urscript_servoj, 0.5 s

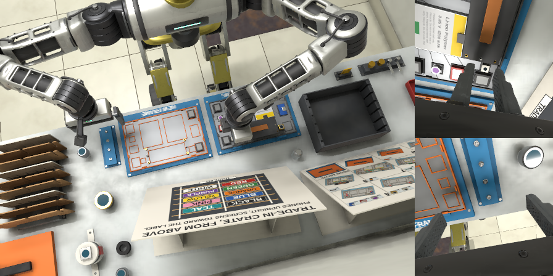R joints 108 84 -89 135 -75 102 -127, 282 -305 81, 0 0 -100, -1 -100 0, 110. L joints 113 26 -109 108 -72 76 -14, 390 67 44, 0 0 -100, 100 -1 0, 26. Torso joints 229. Base. Camera 668 -67 989, -29 5 -96, 25 97 -2
servoj([1.8868, 1.4732, -1.5586, 2.3647, -1.3115, 1.7750, -2.2146]) # right
rq_move(0) # right
servoj([1.9799, 0.4591, -1.8965, 1.8903, -1.2613, 1.3331, -0.2425]) # left
rq_move(194) # left
set_torso([0.229])
set_base([0.000, 0.000, 0.0000])

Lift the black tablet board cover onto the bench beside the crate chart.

servoj([1.8845, 1.4733, -1.5606, 2.3664, -1.3153, 1.7727, -2.2139]) # right
servoj([1.9984, 0.6649, -1.9635, 2.0081, -1.3132, 1.3301, -0.3316]) # left
set_torso([0.230])
set_base([0.000, 0.000, 0.0001])
